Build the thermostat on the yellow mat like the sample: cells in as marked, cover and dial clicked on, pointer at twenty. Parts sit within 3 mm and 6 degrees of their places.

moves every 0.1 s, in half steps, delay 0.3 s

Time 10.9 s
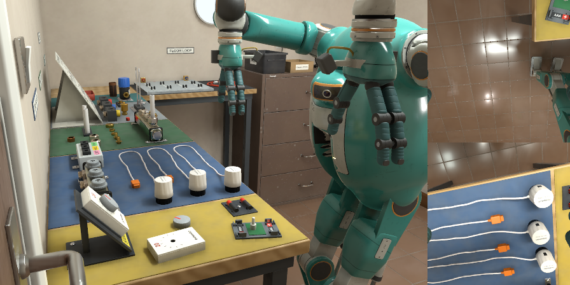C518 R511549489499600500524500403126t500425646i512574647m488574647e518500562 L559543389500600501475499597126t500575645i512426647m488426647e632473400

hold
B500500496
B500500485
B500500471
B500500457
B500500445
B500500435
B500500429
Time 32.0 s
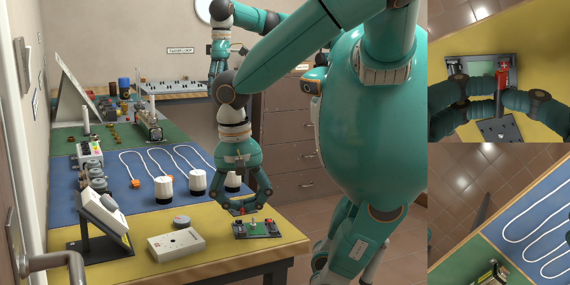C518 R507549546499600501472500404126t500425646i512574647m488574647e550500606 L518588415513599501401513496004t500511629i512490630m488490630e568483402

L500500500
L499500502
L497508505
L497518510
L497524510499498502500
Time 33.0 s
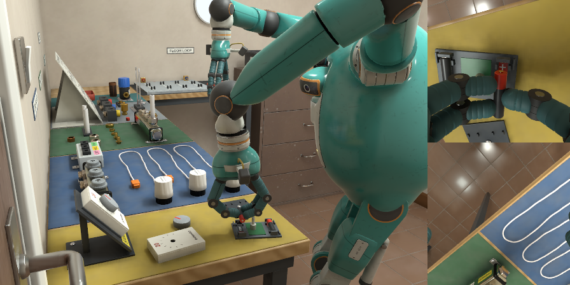C518 R507549546499600501472500404126t500425646i512574647m488574647e550500606 L518593416513599502401513490004t500511629i512490630m488490630e568490398

L500512500
L500512500
L500510500
L498510499
L498512499
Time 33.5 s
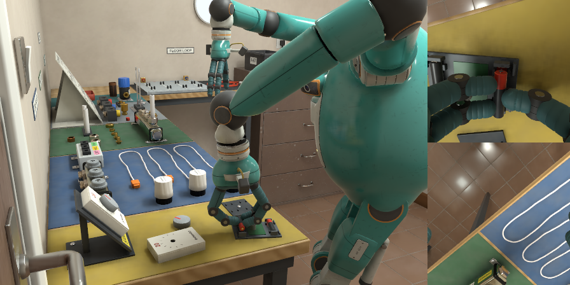C518 R507549546499600501472500404126t500425646i512574647m488574647e550500606 L518597417513599502401513490004t500511629i512490630m488490630e568495396

L500514500
hold
hold
L503502499t500486491i500512492m500512493
L503496499i500512493m500511494
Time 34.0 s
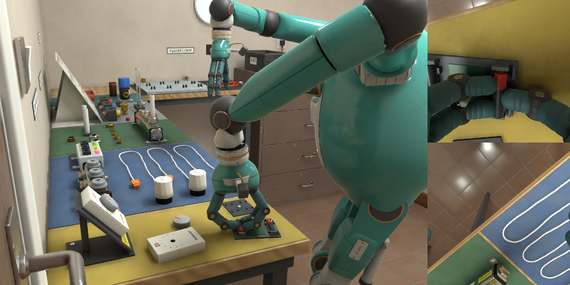C518 R507549546499600500472500404126t500425646i512574647m488574647e550500606 L517599416513599502401513489004t500511629i512490630m488490630e568498395

Lt500495497i500504498m500504498
Lt500501500i500499500m500499500
Lt500503500i500498500m500498500
Lt500504500i500496500m500496500
Li500497500m500497500
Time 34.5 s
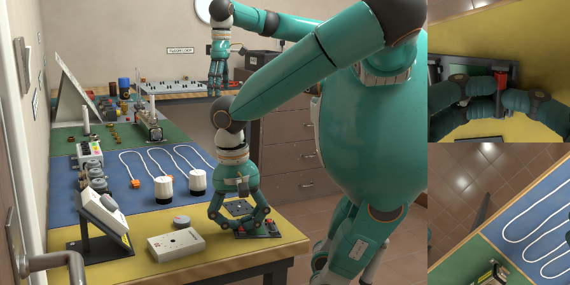C518 R507549546499600501472500404126t500425646i512574647m488574647e550500606 L518599416513599502401513490004t500511629i512490630m488490630e568496396

hold
Li500499500m500499500
L500498500i500499500
L499492502501500503500
L497488501501500507500
L492488498498500515500
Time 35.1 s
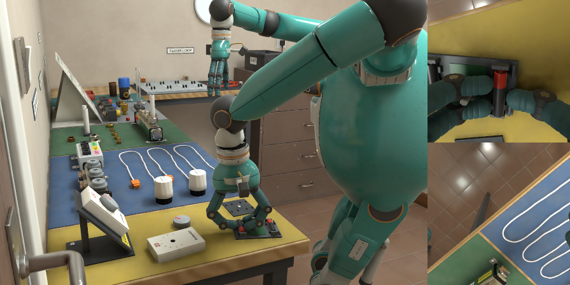C518 R507549546499600501472500404126t500425646i512574647m488574647e550500606 L518598416513599502401513490012t500515629i512487630m488487630e568496396

L485492498498500520500
L487496499498500520500
L492504498498500515500
L497508498
L500512500
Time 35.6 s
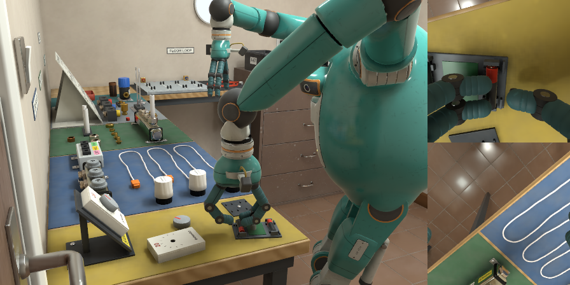C518 R507549546499600501472500404126t500425646i512574647m488574647e550500606 L515596416500600501401500490012t500515629i512486631m488487630e567486400

L500518500
L498524499m500499501
L498530499i500499502m500498502
L497534498501500503500i500498504m500497504
L496518500i500497506m500496506
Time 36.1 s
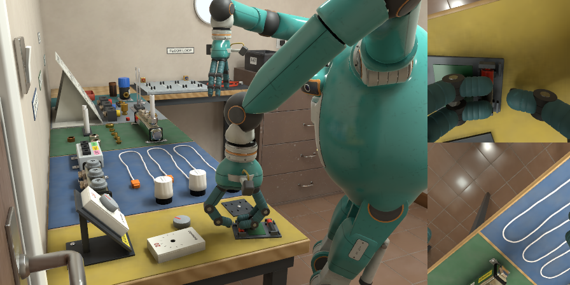C518 R507549546499600500472500404126t500425646i512574647m488574647e550500606 L515598416497600500401497490011t500515629i512487628m488488627e568487400

L496500500i500496508m500495508
L496486500i500496508m500495508
L498474499m500495507e500462521
L500466500500500500500i500498504e501458523
L503460499i500501499m500501499e504464521
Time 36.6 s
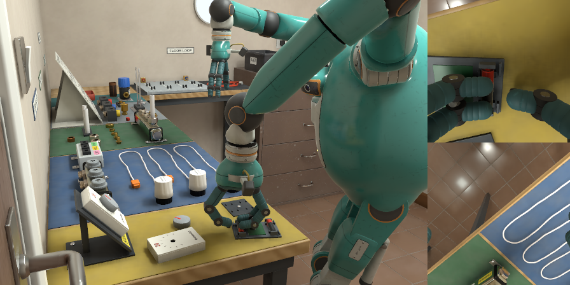C518 R507549546500600500472500404126t500425646i512574647m488574647e549501606 L514597416496600500401496490013t500515629i512486631m488486631e567485401

L504462500i500502497m500503496
L508468502
L509476500i500501498
L509484500
L506492501
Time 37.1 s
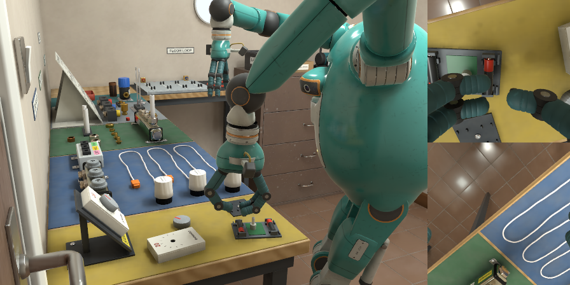C518 R507549546499600501472500404126t500425646i512574647m488574647e550500606 L515588416496600500401496490013t500516629i512486632m488486631e569475407

hold
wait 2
Lt500502502i500498502m500498502
Lt500514512i500485511m500485511
Lt500534518i500463518m500463518
Lt500549515i500450514m500450515
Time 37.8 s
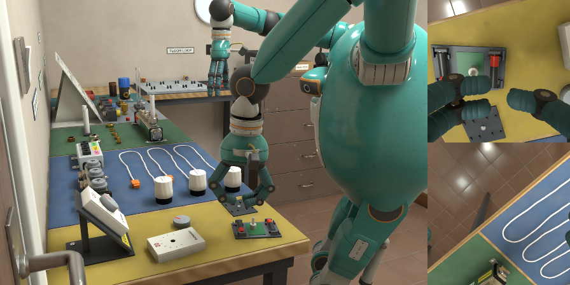C518 R507549546499600501472500404126t500425646i512574647m488574647e550500606 L516585416496600500401496490012t500516630i512486631m488486631e570472408

Lt500544506i500455505m500455506
Lt500530498
Lt500515497i500486497m500487497
Lt500506498
hold
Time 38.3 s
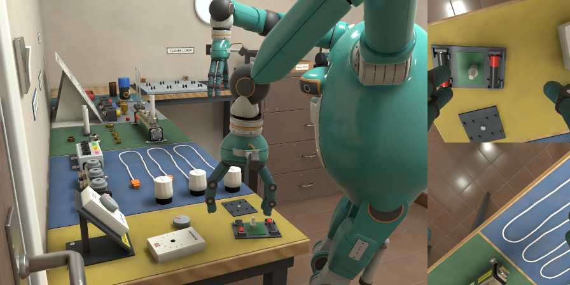C518 R507549546499600501472500404126t500425646i512574647m488574647e550500606 L516585416496600500401496490114t500566648i512435649m488434649e570472408

L493500496500508500500t500489500i500509500m500507500
L481498489500522500500t500488500i500512500m500512500
L464496482500538500500t500489500i500512500m500511500
L450496474499556497500t500492499i500511499m500510499
L434496467497574496500t500494500i500511500m500510500
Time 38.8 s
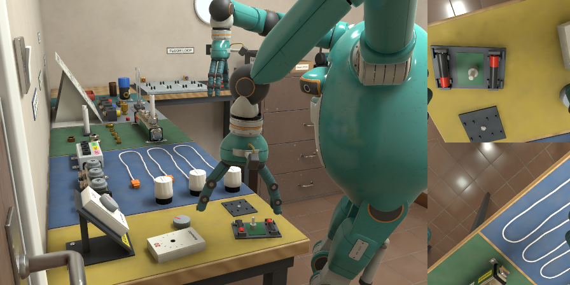C518 R507549546499600501472500404126t500425646i512574647m488574647e550500606 L515585416496600500400496494121t500569646i512431647m488431647e570474407

L417494460497592496500t500494500i500512500m500511500
L418492458498594499500t500494500i500511500m500512500
L430496461498582499500t500493500i500505500m500504500
L443496470497566498500t500493500i500505500m500504500
L458496481497550498500t500492500m500503500
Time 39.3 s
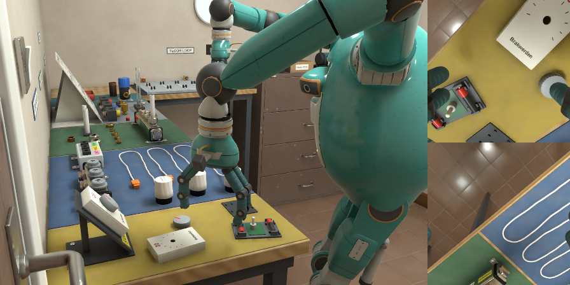C518 R507549546499600500472500404126t500425646i512574647m488574647e550500606 L498584408499600502417498556092t500557646i512449647m488448647e566499396

L475498488497530501500i500509500m500509500
L490500494499514502500t500501500i500501500m500502500
L498500499t500498500
Lt500486499i500509499m500510499
Lt500498500i500498500m500499500
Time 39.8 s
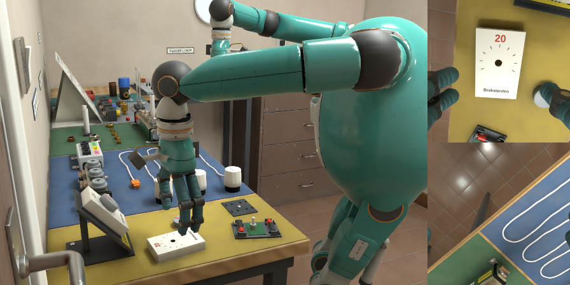C518 R507549546499600501472500404126t500425646i512574647m488574647e550500606 L487583401501600501451499587073t500547646i512457647m488456647e560514395

L500506500
L500518500t500506500
L500528500
L498532499
L498532499500498500500
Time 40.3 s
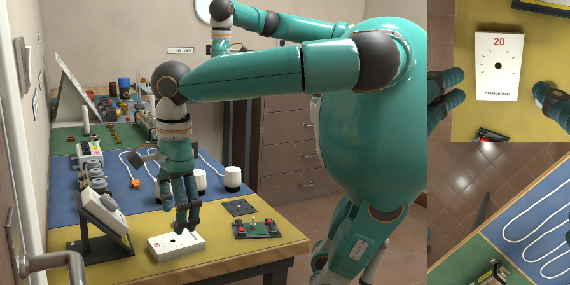C518 R507549546499600501472500404126t500425646i512574647m488574647e550500606 L487584402500600501452499588071t500545646i512457647m488457647e560515395

L500532500
L500528500t500498500i500502500m500501500
L500524500t500491499i500507499m500507499
L498518499t500497500i500503500m500502500
L500514500t500488498i500510499m500510499
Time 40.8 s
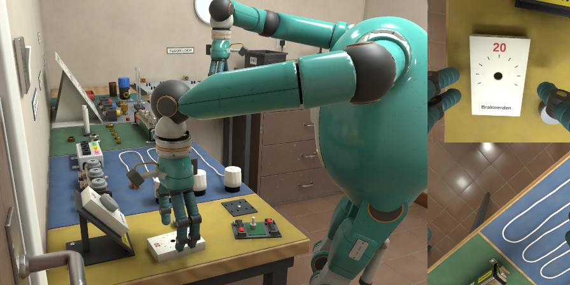C518 R507549546499600501472500404126t500425646i512574647m488574647e550500606 L487593401500600501451499587074t500546646i512455647m488455647e560519396

Lt500502500i500499500m500499500
Lt500503500
L500502500
Lt500495500i500505500m500505500
L500500500t500495500i500505500m500505500
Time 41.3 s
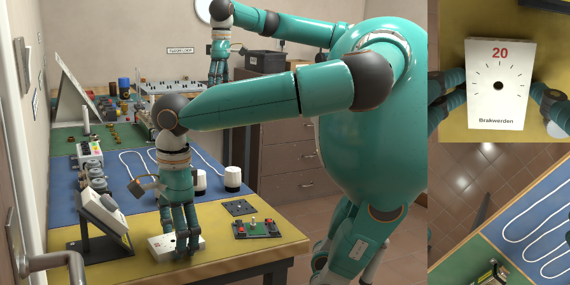C518 R507549546499600501472500404126t500425646i512574647m488574647e550500606 L487596401500600501451499587059t500538645i512462646m488462646e559521396

Lt500495500m500505500
Lt500495500i500505500m500505500
Lt500499500m500505500
Li500500501m500501500
Lt500491499i500505500m500505500
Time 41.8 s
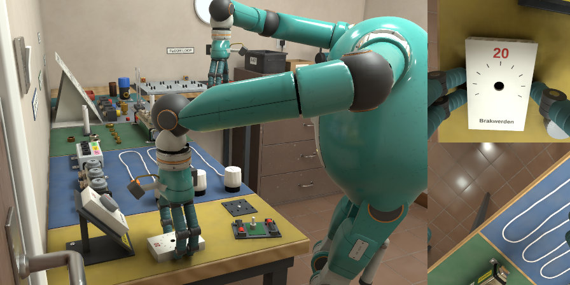C518 R507549546499600501472500404126t500425646i512574647m488574647e550500606 L487596401500600501451499587055t500537645i512464646m488464647e559521396

Lt500482496i500511498m500511498
Lt500476494i500517496m500517496
Lt500478494i500517496
Lt500477494i500519496m500519496
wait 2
L500494500
